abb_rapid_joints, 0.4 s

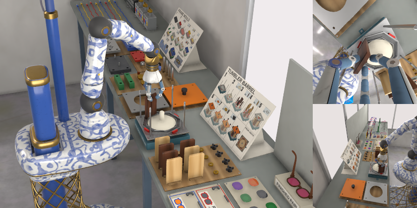R joints -12 4 7 125 -3 52 91, 373 102 178, -1 -4 -100, 36 -93 4, 28, tips 0 -22 147, 19 11 146, -19 11 147. Torso joints 540. Base. Camera -224 -1748 1349, 27 80 -53, 95 -32 0
MoveAbsJ [-12.4,4.3,7.4,125.2,-3.4,51.8,91.0], vmax, fine, tool0;
g_MoveTo 27.7;
Set_thumb [0.0,-22.2,146.6];
Set_index [18.9,10.8,146.4];
Set_middle [-18.7,10.8,146.5];
Set_torso [539.9];
Set_base [0.0,0.0,0.0];

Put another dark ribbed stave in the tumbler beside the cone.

MoveAbsJ [-11.5,0.4,6.9,121.8,-2.6,58.8,85.6], vmax, fine, tool0;
g_MoveTo 34.3;
Set_thumb [0.0,-25.3,146.6];
Set_index [21.9,12.8,146.4];
Set_middle [-21.6,12.8,146.5];
Set_base [0.0,0.1,0.0];
